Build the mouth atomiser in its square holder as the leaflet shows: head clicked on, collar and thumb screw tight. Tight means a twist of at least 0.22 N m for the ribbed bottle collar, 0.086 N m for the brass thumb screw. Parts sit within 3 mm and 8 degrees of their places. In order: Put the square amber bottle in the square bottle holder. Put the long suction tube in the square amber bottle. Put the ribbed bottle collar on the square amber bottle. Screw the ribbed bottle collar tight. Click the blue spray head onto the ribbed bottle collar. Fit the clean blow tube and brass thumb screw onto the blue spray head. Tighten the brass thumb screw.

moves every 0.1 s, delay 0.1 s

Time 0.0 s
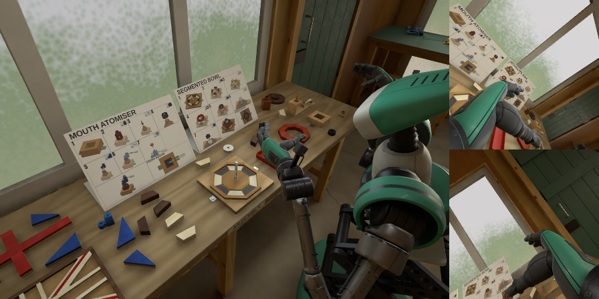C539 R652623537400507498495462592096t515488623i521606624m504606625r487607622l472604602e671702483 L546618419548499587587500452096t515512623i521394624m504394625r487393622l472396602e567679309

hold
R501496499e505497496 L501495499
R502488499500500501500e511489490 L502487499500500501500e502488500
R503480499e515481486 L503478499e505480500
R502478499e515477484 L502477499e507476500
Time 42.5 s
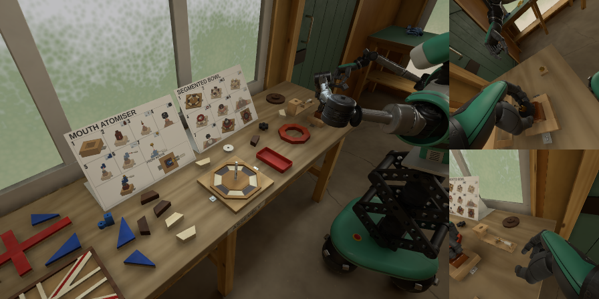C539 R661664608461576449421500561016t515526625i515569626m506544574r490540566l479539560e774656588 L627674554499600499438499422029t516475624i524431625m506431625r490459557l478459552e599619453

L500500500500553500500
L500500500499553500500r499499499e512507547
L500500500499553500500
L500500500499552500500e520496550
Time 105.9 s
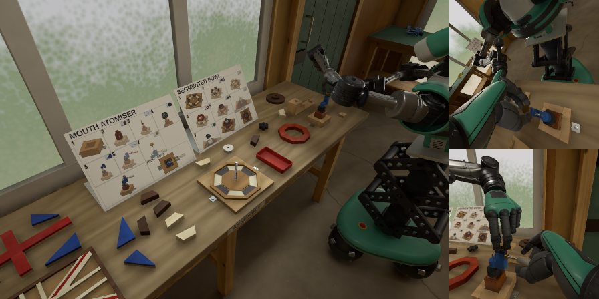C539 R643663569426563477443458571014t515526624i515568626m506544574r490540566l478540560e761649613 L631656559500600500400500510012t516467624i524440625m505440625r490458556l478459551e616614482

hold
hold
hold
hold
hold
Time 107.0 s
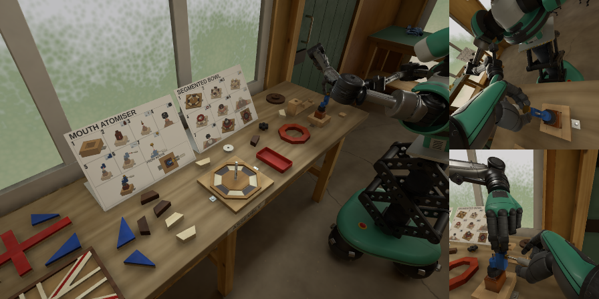C539 R643663569426563477443458571014t515526624i515568626m506544574r490540566l478540560e761649613 L632656559499600499401500516012t515467624i524440625m507439625r490457556l478459551e617614486

L500499500500497500500t501499500i500501500m499501500e500497499
L500499500500494500500t501501500i500499500m499500500e500495494
L500499500500489500500t501501500i500498500m499499500
L501499499500480500500t500501500i500497500m500498500
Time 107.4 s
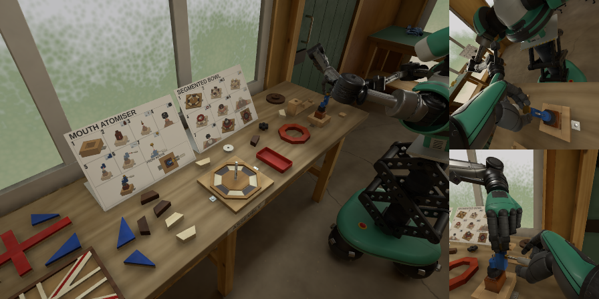C539 R643662570426563477443458570014t515526624i515568626m506544574r490540566l478540560e761649613 L631656559499600499401500510015t515469624i524439625m506438626r490457556l478459551e617613485

L501500499500465500500t500502500i500497500m500497500
L500500499501453500500t500505500i500495500m500495500r500502502l500501501e494500454
L500499499501447500500r500502504l500501503
L501499498501446500500r500502507l501502506e501494452
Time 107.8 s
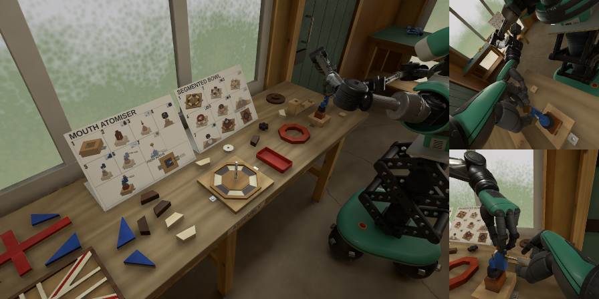C539 R643663569426563477443458571014t515526624i515568626m506544574r490540566l478540560e761649613 L631656559499600499409499458022t515472624i524435625m506434626r490458557l478459551e615613473

L501498499501446500500l500500504
L501499500501448500500i500499500r500500504l500500502
L501500500501450499500r500500502l500500502e507489474
L502500500501451500500r500500502
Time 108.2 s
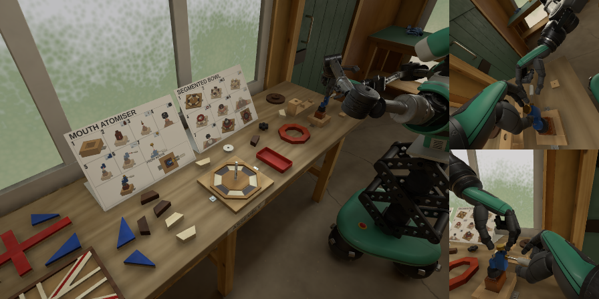C539 R643662569426563477443458570014t515526624i515568626m506544574r490540566l478540560e761649613 L632656559500600499463499407026t515474624i524433625m506432626r490459564l478460556e616611455

L502499500500451500500r500500502
L501499500500451500500l500500502
L500499501500450501500
L500500501500448501500
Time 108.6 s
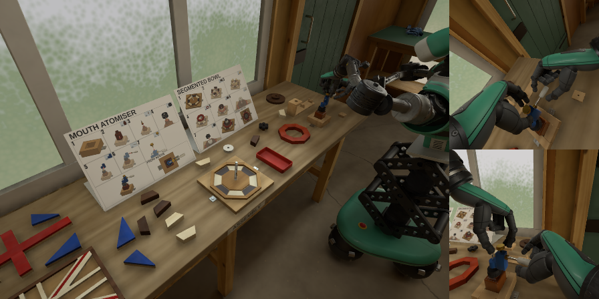C539 R643662569426563477443458570014t515526624i515568626m506544574r490540566l478540560e761649613 L632656558501600499532499405027t515474624i524432625m506432626r490459566l478460558e618605452

L500499501500446501500e506472540
L501499501499446501500l501501501
L500498501499446501500
L500500501499446501500e514482554
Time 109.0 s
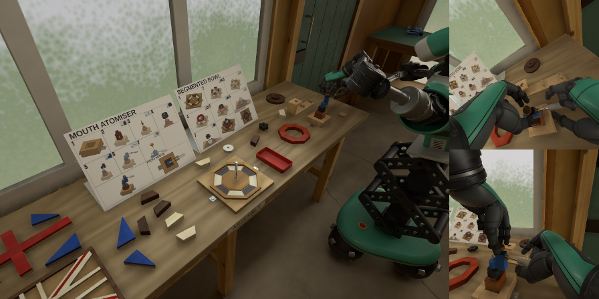C539 R643662569426563477443458570014t515526624i515568626m506544574r490540566l478540560e761649613 L632656559501600500589499454027t515474624i524432625m506432626r490459566l479461560e620596466

L499500501498446501500
L500499500498449501500e516492547
L501499500499466500500
L501499500499486500500
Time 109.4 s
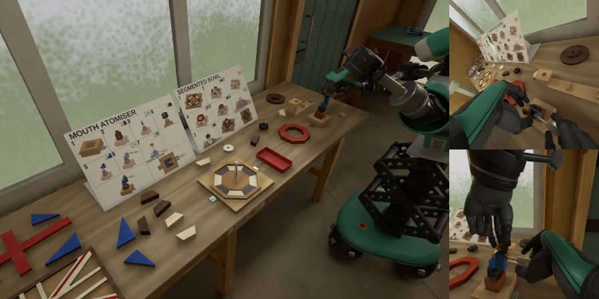C539 R643662569426563477443458571014t515526624i515568626m506544574r490540566l478540560e761649613 L632656559500600500597500525027t515474624i524432625m506432626r490460566l479461560e625591486

L501500499499497500500
hold
L500500500
hold
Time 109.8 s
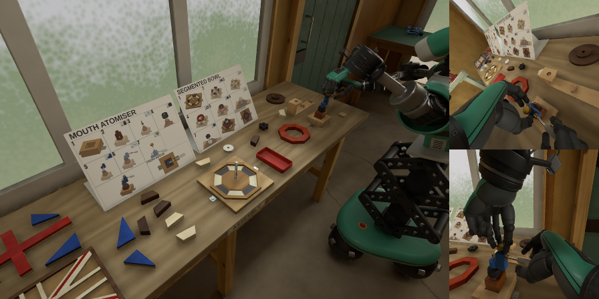C539 R643663569426563477443458570014t515526624i515568626m506544574r490540566l478540560e761649613 L632656559500600500595500531027t515474624i524432625m506432626r490460566l479461560e626590489

hold
L500500499500502500500t500495500i500505500m501506500
L501500499500504500500
L501500500500506500500t500495500i500505500m500506499
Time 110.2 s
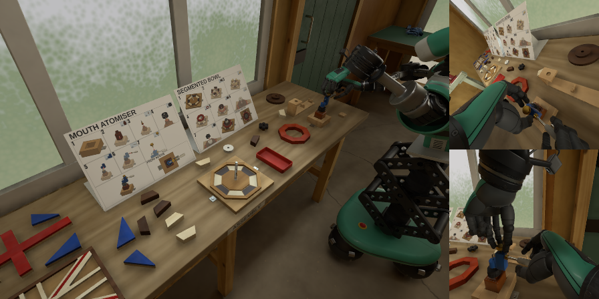C539 R643663569426563477443458571014t515526624i515568626m506544574r490540566l478540560e761649613 L632656559500600499596500529022t515472624i524434625m506435626r490460566l479461560e626590489

L500499500500508500500t500496500i500505500m500506499
L500499500500512500500t500496500i500505500m500506500
L500499499500519500500t500501500i500505500m500501500
L501500499500534500500i499506500m500499500e492501471
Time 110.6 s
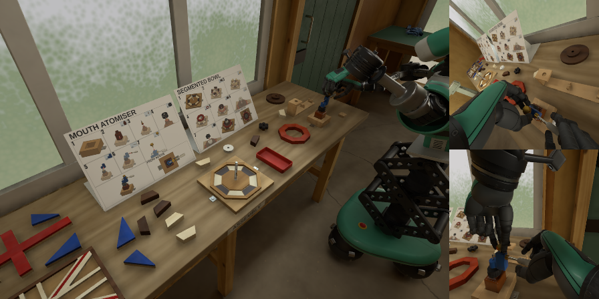C539 R643663569426563477443458571014t515526624i515568626m506544574r490540566l478540560e761649613 L632656559500600499599500515014t516469625i524440626m507440626r490460566l479461560e625591487

L500500499500548500500t499494498i499502499m500503498l500500499
L500500499500555500500t500487497i499503499m500506498r500500498l500500498
L500500498501556500500t501482495i499503498m499510496r500500497l501500497e487522445
L500500498501557500500t500484495i499504498
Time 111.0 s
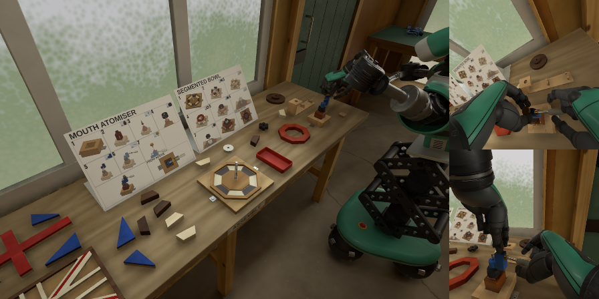C539 R643662569426563477443458570014t515526624i515568626m506544574r490540566l478540560e761649613 L632656559500600498586499449012t516468624i524442625m507439626r490460565l479461559e621594471

L500500499501557500500i499505498r500500497l501499497
L500500499501553499500t499486496m500510496r500500497e497524467
L499499499501550499500l500500498
L498500500501548499500t498487496r500500497l500500498
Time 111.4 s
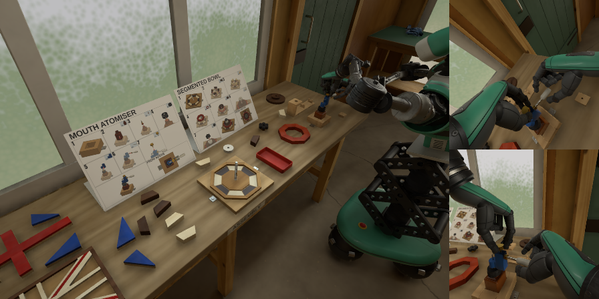C539 R643663569426563477443458570014t515526624i515568626m506544574r490540566l478540560e762649613 L633656558500600499525499403011t517467624i524442625m506440626r490460561l479460555e618604454

L498500500501547500500
L498500500500548500500r500499497l500499498
L499500500500552499500
L499500501500556499500
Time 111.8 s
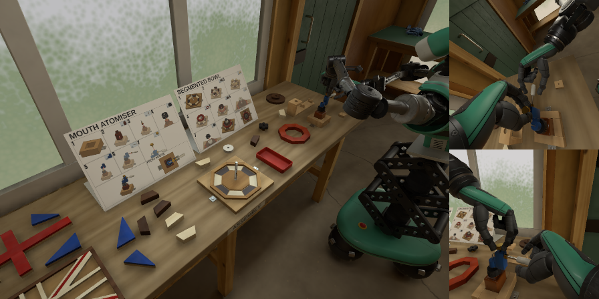C539 R643662569426563477443458571014t515526624i515568626m506544574r490540566l478540560e761649613 L632656558498600499458498409011t517467624i524442625m507439626r491459558l479460553e617610453

L500500501500557499500r499499498l500499498e496506543
L500500501499557499500
L501500501499558499500
L501500501499558499500e507502556
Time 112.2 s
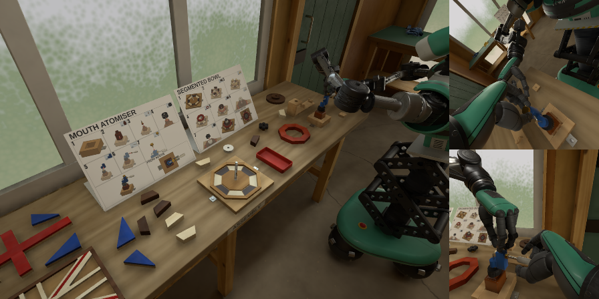C539 R643662569426563477443458570014t515526624i515568626m506544574r490540566l478540560e762648613 L631656559499600500405499468011t517467624i524442625m507439626r490458556l478459551e615613469

L501500501499557500500t498486495r500498499l500499500
L500500501499550500500e513497545
L501499500498531500500
hold
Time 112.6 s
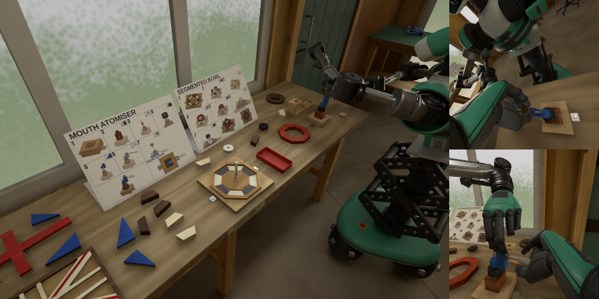C539 R643662570426563477443458571014t515526624i515568626m506544574r490540566l478540560e761649613 L631656559500600500409500541011t516467624i524443625m507439626r490457555l478458551e618614490

Lt497489497i500502499m499509496
L500499500500500500500t497491497
hold
Lt498490497i499501500
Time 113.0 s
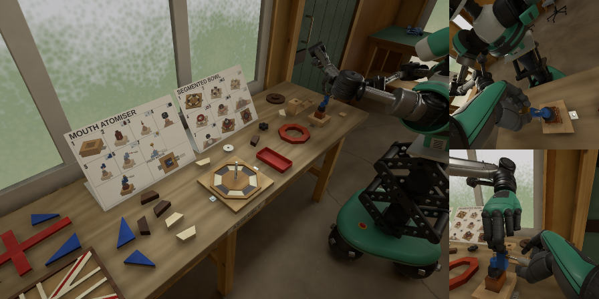C539 R643663569426563477443458570014t515526624i515568626m506544574r490540566l478540560e761649613 L631656559500600499410500545011t515468624i524443625m506439626r490457555l478458551e619613493

hold
Lt498492498i500501500m500506498
L500499500500498500500t499497499m500502499
L500499500500495500500t500501500i501500500m500499500
L500500499500490500500t500501500i500499500m500499500
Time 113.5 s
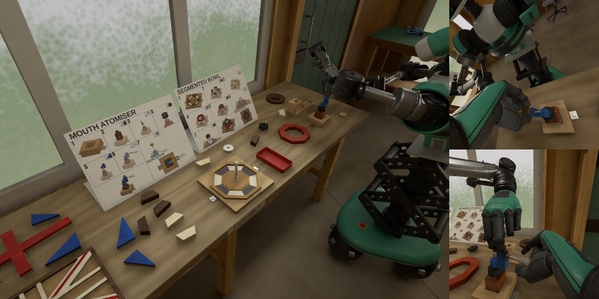C539 R643663569426563477443458571014t515526624i515568626m506544574r490540566l478540560e762649613 L631656559500600499410500544012t515468624i524443625m506439626r490457555l478458551e619613492

L500500499500484500500t500502500i500498500m500498500
L501500499500468500500t500502500i500497500m500498500
L500500499500453500500t500505500i500493500m500494499r500501501l500501501e489500458
L500499498500446500500i500493500r500501502l500500503
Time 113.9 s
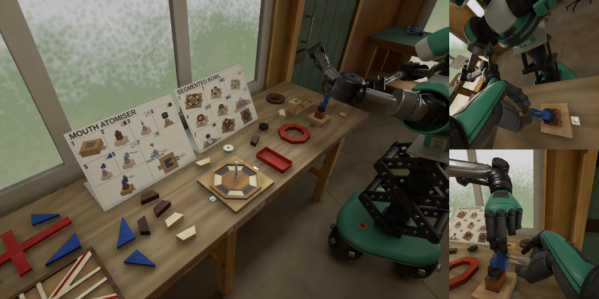C539 R643663569426563477443458571014t515526624i515568626m506544574r490540566l478540560e762649613 L632656559499600499402499519016t515470625i524441625m506437626r490457555l478458551e617614486

L500499499501444500500i500494500r500502506l500501504e495495446
L501498499501443500500m500499500r500501504l501502506
L502499499501444499500i500498500r500502506
L502501499501446499500r500501505l500501502
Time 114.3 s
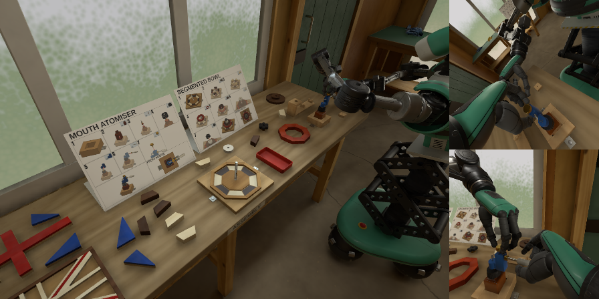C539 R642662569426563477443458570014t515526624i515568626m506544574r490540566l478540560e762648613 L631656559499600498418498443027t515474625i524433625m506432625r490459560l478459555e615612466

Re500500501 L501500500501448500500l500500502e506490467
L501499500501449500500
L501499500501450500500r500500501
L502499500501451501500r500500501
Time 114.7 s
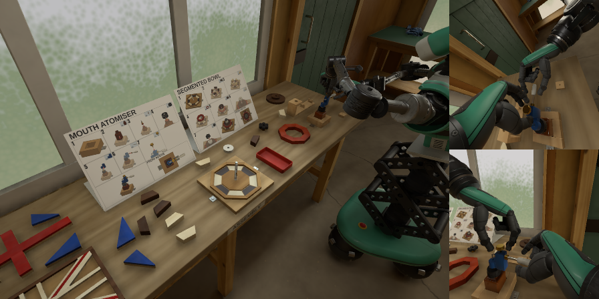C539 R643663569426563477443458570014t515526624i515568626m506544574r490540566l478540560e762648613 L632657559500600498479498402027t515474625i524432625m506432625r490460565l478460559e617609452

L501499500500450501500l501501501e503482510
L500499501500449501500
L500500501499446501500e504473535
L500499501499444501500
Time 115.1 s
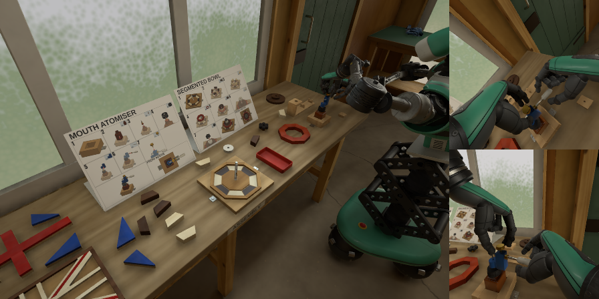C539 R643663569426564477443459571014t515526624i515568626m506544574r490540566l478540560e761649613 L632657558501600499549499413027t515475625i524432625m506432625r490460566l479461560e618603455

L500499501499444501500e511472553
L501500501499444501500
L500499501499443501500e516484555
L500500501499444501500e518489551
